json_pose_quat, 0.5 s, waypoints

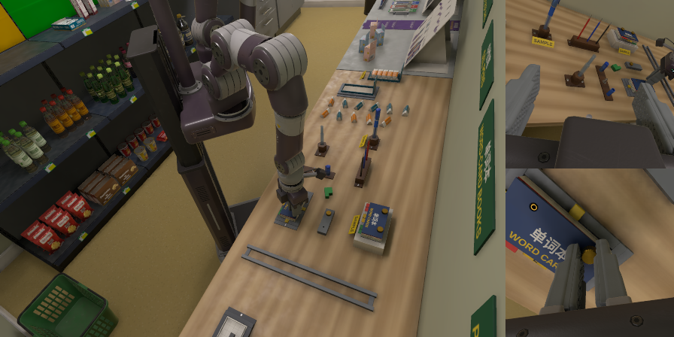R 163 -430 43, 0 2 -100, 22 -98 -2, 15. L 298 66 258, 41 -87 -29, -81 -49 33, 94. Base. Camera 39 -976 813, 3 71 -71, 96 -22 -17
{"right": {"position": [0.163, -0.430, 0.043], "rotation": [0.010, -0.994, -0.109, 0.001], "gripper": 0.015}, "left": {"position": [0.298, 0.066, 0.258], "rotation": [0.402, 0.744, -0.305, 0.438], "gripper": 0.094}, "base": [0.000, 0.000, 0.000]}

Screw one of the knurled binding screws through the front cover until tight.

{"right": {"position": [0.163, -0.431, 0.043], "rotation": [0.011, -0.997, -0.075, 0.002], "gripper": 0.000}}
